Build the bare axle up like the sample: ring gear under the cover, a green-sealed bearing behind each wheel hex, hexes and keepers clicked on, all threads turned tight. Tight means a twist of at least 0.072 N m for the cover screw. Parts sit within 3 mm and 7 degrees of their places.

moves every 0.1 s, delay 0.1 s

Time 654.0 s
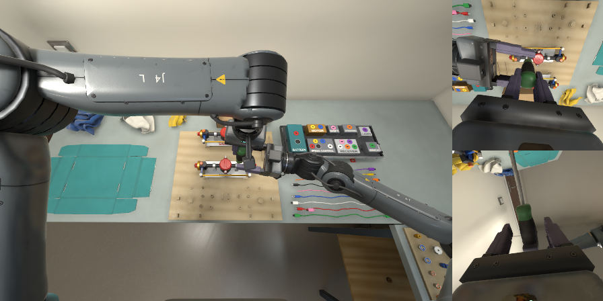C565 R511627308402504518482500402072e634601245 L513620308500600500402500518028e443535289 E500566

hold
hold
hold
hold
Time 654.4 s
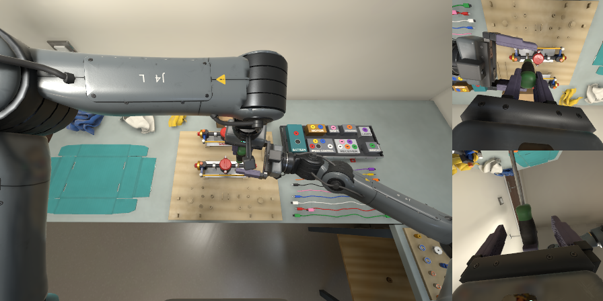C565 R511627308402504518482500402094e634601245 L513620308500600500402500518028e443535289 E500566

hold
R507500499
R519499496
R527500495499501496500
R527504495498502490500
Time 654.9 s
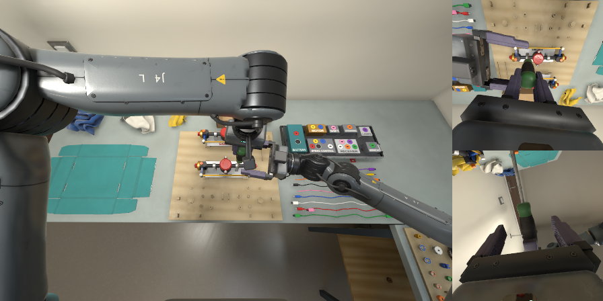C565 R518627306402507519481500402094e638597240 L513620308500600500402500518028e443535289 E500566

R520509496496504483500 L499500501
R511515497494506475500 L497501503e498497499
R506519498492508470500 L495502507e497493497
R504521498491509469500 L492502511e496494497
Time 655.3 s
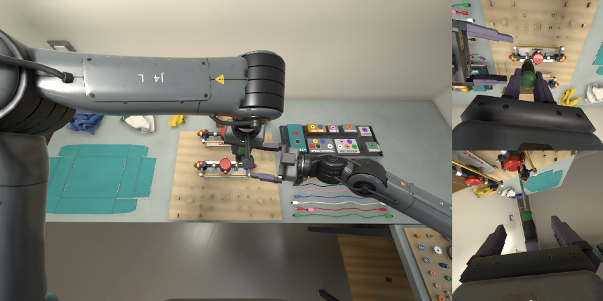C565 R524634305413542525472499404094e641589239 L511621309500600500402500518028e442534289 E500566

R502523496490510470500 L489503514500499500500e494498499
R500524496488512471500 L487504517
R499526496487514473500 L486504518
R496528496487516475500 L486504518
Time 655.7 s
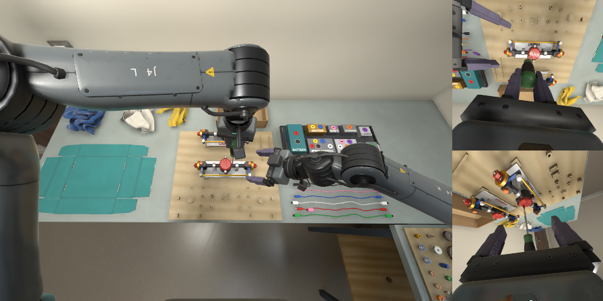C565 R524644303444578527455499411094e632590256 L506623316500600500401500517028e440534289 E500566

R490531496487520478500e446501565 L487505517500499500500
R483534497488525484500e440493560 L488504514
R481533499492526490500e443487548 L491503511
R481527502496523495500e453485535 L494502507
